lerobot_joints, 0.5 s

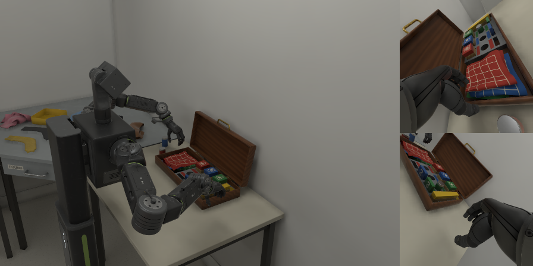R joints 102 110 -117 139 66 -34 12, 371 -315 147, 19 9 -98, 89 41 21, 43, tips 12 12 104, 18 67 105, 3 68 105, -11 68 102, -24 69 92. L joints 90 62 -106 86 123 -49 -57, 538 289 107, 0 0 -100, -43 90 0, 51, tips 13 -7 104, 18 -71 105, 3 -71 105, -10 -72 102, -23 -74 92. Torso joints 713. Base. Camera -394 -1358 1048, 50 75 -42, 84 -55 2
{"right_j1.pos": 101.6, "right_j2.pos": 109.7, "right_j3.pos": -116.7, "right_j4.pos": 139.4, "right_j5.pos": 66.3, "right_j6.pos": -34.3, "right_j7.pos": 11.8, "right_grip.pos": 54, "right_thumb_x.pos": 12.2, "right_thumb_y.pos": 11.7, "right_thumb_z.pos": 104.3, "right_index_x.pos": 17.5, "right_index_y.pos": 67.4, "right_index_z.pos": 105.3, "right_middle_x.pos": 3.1, "right_middle_y.pos": 67.9, "right_middle_z.pos": 105.0, "right_ring_x.pos": -10.8, "right_ring_y.pos": 67.9, "right_ring_z.pos": 102.2, "right_little_x.pos": -23.5, "right_little_y.pos": 69.3, "right_little_z.pos": 91.5, "left_j1.pos": 89.6, "left_j2.pos": 62.2, "left_j3.pos": -105.7, "left_j4.pos": 86.1, "left_j5.pos": 122.7, "left_j6.pos": -48.6, "left_j7.pos": -56.6, "left_grip.pos": 63, "left_thumb_x.pos": 12.5, "left_thumb_y.pos": -7.4, "left_thumb_z.pos": 104.4, "left_index_x.pos": 18.1, "left_index_y.pos": -70.9, "left_index_z.pos": 105.5, "left_middle_x.pos": 3.3, "left_middle_y.pos": -71.3, "left_middle_z.pos": 105.0, "left_ring_x.pos": -10.5, "left_ring_y.pos": -71.7, "left_ring_z.pos": 101.9, "left_little_x.pos": -22.7, "left_little_y.pos": -73.7, "left_little_z.pos": 92.0, "t1.pos": 712.9, "forward.pos": 0.0, "left.pos": 0.0, "turn_left.pos": 0.0}

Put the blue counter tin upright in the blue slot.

{"right_j1.pos": 101.6, "right_j2.pos": 109.7, "right_j3.pos": -116.8, "right_j4.pos": 139.3, "right_j5.pos": 66.2, "right_j6.pos": -34.2, "right_j7.pos": 11.9, "right_grip.pos": 54, "right_thumb_x.pos": 12.4, "right_thumb_y.pos": 12.0, "right_thumb_z.pos": 104.3, "right_index_x.pos": 17.5, "right_index_y.pos": 67.2, "right_index_z.pos": 105.3, "right_middle_x.pos": 3.2, "right_middle_y.pos": 68.0, "right_middle_z.pos": 105.0, "right_ring_x.pos": -10.7, "right_ring_y.pos": 67.4, "right_ring_z.pos": 102.3, "right_little_x.pos": -23.5, "right_little_y.pos": 69.4, "right_little_z.pos": 91.5, "left_j1.pos": 86.0, "left_j2.pos": 64.7, "left_j3.pos": -102.5, "left_j4.pos": 70.6, "left_j5.pos": 128.7, "left_j6.pos": -54.2, "left_j7.pos": -66.7, "left_grip.pos": 65, "left_thumb_x.pos": 12.6, "left_thumb_y.pos": -6.8, "left_thumb_z.pos": 104.4, "left_index_x.pos": 18.1, "left_index_y.pos": -71.1, "left_index_z.pos": 105.4, "left_middle_x.pos": 3.3, "left_middle_y.pos": -71.5, "left_middle_z.pos": 105.0, "left_ring_x.pos": -10.4, "left_ring_y.pos": -71.9, "left_ring_z.pos": 101.9, "left_little_x.pos": -22.7, "left_little_y.pos": -74.7, "left_little_z.pos": 92.1, "t1.pos": 713.2, "forward.pos": 0.0, "left.pos": -0.1, "turn_left.pos": 0.0}
